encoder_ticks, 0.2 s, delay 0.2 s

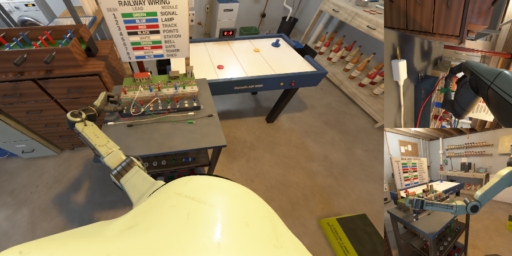R joints -63 43 60 -67 -75 6, 609 519 73, 62 -62 -48, 75 64 14, 0, tips 22 43 129, 32 67 132, 8 54 75, -14 52 67. Torso joints 548. Base. Camera 101 15 668, 57 12 -81, 20 -98 0
1337,2539,2731,1280,1199,2113,0,22,43,129,32,67,132,8,54,75,-14,52,67,548,0,0,2048

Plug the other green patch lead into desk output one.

1337,2536,2729,1280,1199,2115,0,25,64,117,29,47,118,8,55,75,-14,52,66,548,0,0,2048
